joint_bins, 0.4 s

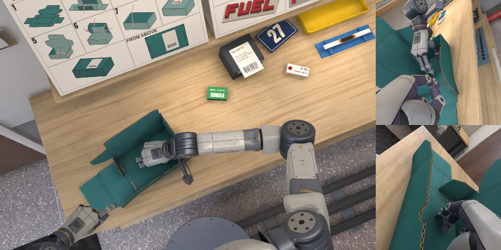R joints 43 33 -73 104 48 -49 -13, 465 -14 17, 18 -2 -98, 25 97 2, 69, tips 14 3 124, 25 96 125, 6 79 125, -10 40 66, -21 39 59. L joints 29 79 -64 119 109 -27 -62, 373 234 68, 9 -19 -98, -34 92 -21, 0, tips 33 -78 95, 29 -110 122, 5 -40 64, -10 -38 59, -22 -38 54. Torso joints 795. Base. Camera 220 -25 1332, 22 -11 -97, -48 -87 -1

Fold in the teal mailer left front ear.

128 127 128 127 128 128 128 152 128 135 129 127 119 130 128 128 128 128 128 128 128 128 128 107 120 105 144 10 181 235 0 128 128 128 128 128 128 128 128 128 128 128 128 128 128 128 128 128 128 128
